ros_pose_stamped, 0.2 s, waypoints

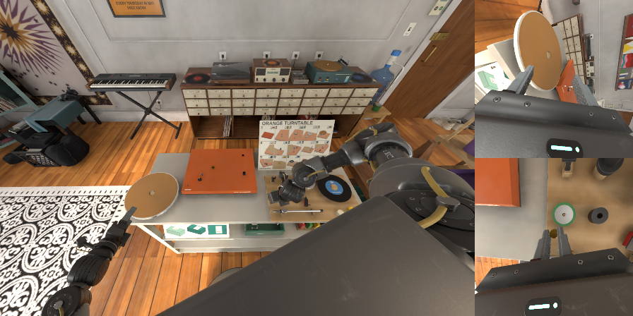R 381 -353 61, 34 -4 -94, -14 -99 -1, 15. L 533 276 128, 85 -37 -37, 10 -59 80, 76. Base. Head -24 49. Camera 120 -33 790, 60 -27 -75, -41 -91 0
right_pose: {position: {x: 0.3810, y: -0.3527, z: 0.0606}, orientation: {x: 0.982, y: -0.069, z: 0.173, w: 0.009}}
right_gripper: {position: 0.0149}
left_pose: {position: {x: 0.5332, y: 0.2759, z: 0.1280}, orientation: {x: 0.787, y: 0.262, z: 0.418, w: 0.371}}
left_gripper: {position: 0.0760}
base: {forward: 0.0000, left: 0.0000, turn_left: 0.000}
head: {pan: -0.419, tilt: 0.854}

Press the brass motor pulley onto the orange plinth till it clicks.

right_pose: {position: {x: 0.4209, y: -0.3101, z: 0.0756}, orientation: {x: 0.985, y: -0.035, z: 0.171, w: 0.007}}
right_gripper: {position: 0.0003}
left_pose: {position: {x: 0.5340, y: 0.2764, z: 0.1273}, orientation: {x: 0.787, y: 0.262, z: 0.417, w: 0.371}}
base: {forward: 0.0000, left: 0.0000, turn_left: 0.001}
